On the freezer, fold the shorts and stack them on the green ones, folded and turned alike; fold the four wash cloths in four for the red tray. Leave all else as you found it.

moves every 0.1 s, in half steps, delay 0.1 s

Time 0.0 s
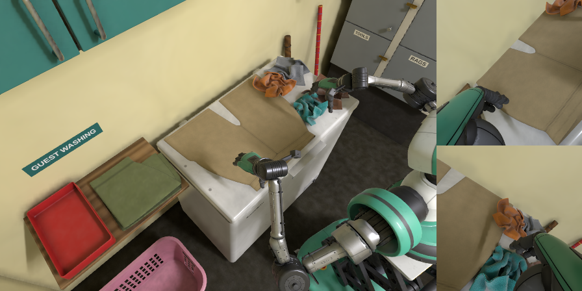C556 R600721456500600500452500588096t515488623i521606624m504606625r487607622l472604602e690706446 L523725375499600500549500413096t515512623i521394624m504394625r487393622l472396602e545732291

hold
E510501
E535502
E569503
E598505
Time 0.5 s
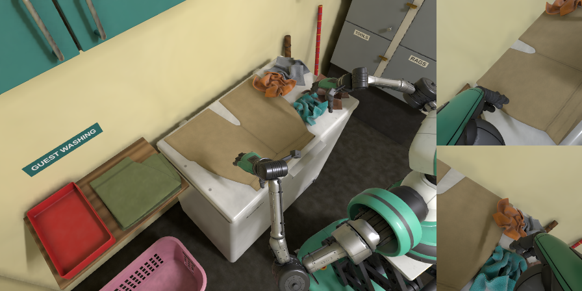C556 R600721456500600500452500588096t515488623i521606624m504606625r487607622l472604602e690706446 L523725375499600500549500413096t515512623i521394624m504394625r487393622l472396602e545732291

E614506
E609506
E586504
E552502
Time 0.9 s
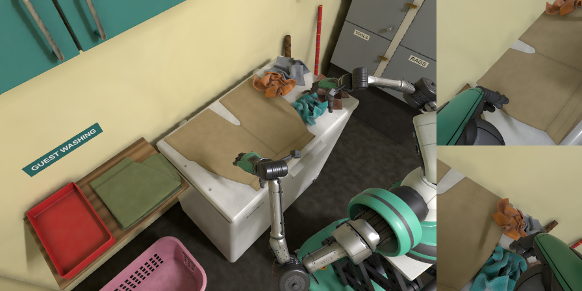C556 R600721456500600500452500588096t515488623i521606624m504606625r487607622l472604602e690706446 L523724375499600500549500413096t515512623i521394624m504394625r487393622l472396602e545732291

hold
hold
hold
hold
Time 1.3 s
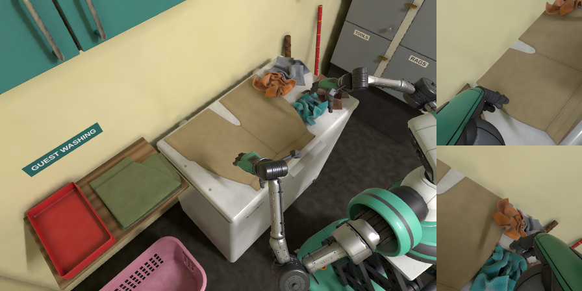C556 R600721456500600500452500588096t515488623i521606624m504606625r487607622l472604602e690706446 L523724375499600500549500413096t515512623i521394624m504394625r487393622l472396602e545732291

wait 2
R500496500 L500496500
R502486498e506478497 L502488498e500494502
R502472498e511456493 L502474498e502482502
R502458498502500502500e513440487 L502460498502500502500e504466500
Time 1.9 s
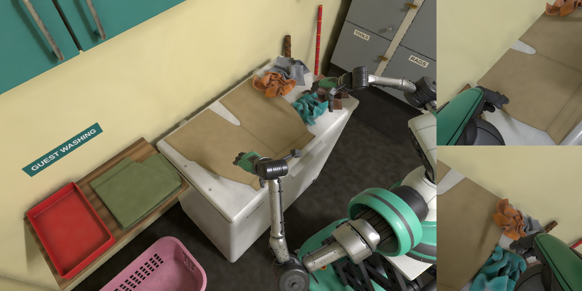C556 R600718456501600500452500588096t515488623i521606624m504606625r487607622l472604602e691701446 L523722375499600500549501413096t515512623i521394624m504394625r487393622l472396602e545730291

R502450496e512434485 L502450498e504454498
R502444498e510430483 L502444498e502444496
R502448500e508434483 L502448500e502444496
R500456500e506442485 L500456500e503450494
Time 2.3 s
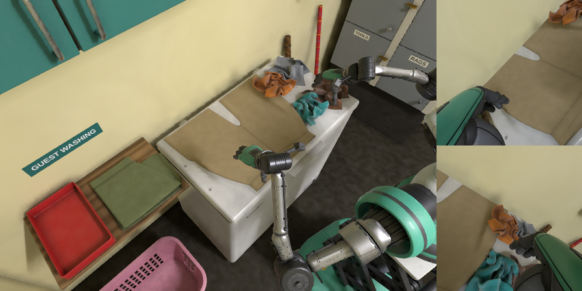C556 R601706455500600501452499588096t515488623i521606624m504606625r487607622l472604602e693686442 L523710374498600501549502413096t515512623i521394624m504394625r487393622l472396602e546718291

R500466500e505452487 L500464500e505456493
R500462500e505450487 L500460500e503454494
R500462500e505450487 L500462500e504456496
R500460500e503452488 L500462500e504456496
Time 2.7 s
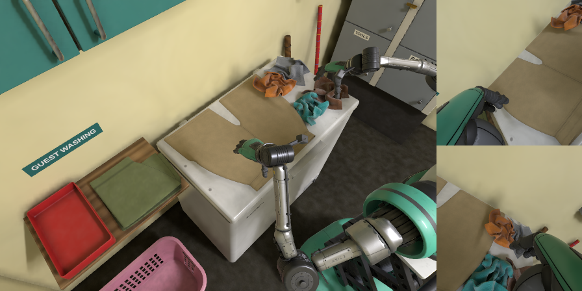C556 R601698455500600500452500588096t515488623i521606624m504606625r487607622l472604602e694675439 L523702374499600501549501413096t515512623i521394624m504394625r487393622l472396602e546708289

R500462500e503452488 L500462502e504456496
R500462502e503450488 L500460502e502454498
R500462502e503454490 L500462500e502456498
R500466500e501458490 L500464500e502460498
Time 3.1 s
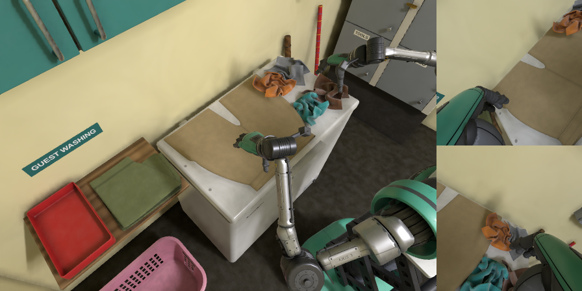C556 R601690455500600500452499588096t515488623i521606624m504606625r487607622l472604602e695665437 L523693375499600501549501413096t515512623i521394624m504394625r487393622l472396602e547699288

R500468500e501458490 L500468502e502464500
R500470502e501460492 L500470502500500500500e502466502
R500478502500500500500e501462492 L500478502e506472501
R500492502498500498500e502474496 Le506486501
